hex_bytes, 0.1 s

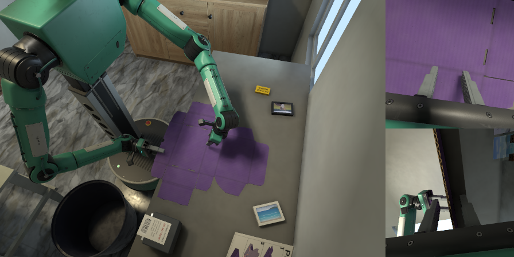R -231 988 466, 95 0 -30, 0 100 -1, 35. L 0 957 514, -36 93 11, 29 0 96, 40. Base. Camera 1812, -7 85 52, 100 9 0

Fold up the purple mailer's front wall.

7FE7FD838800800800AE47708908068078237EBA28800800800
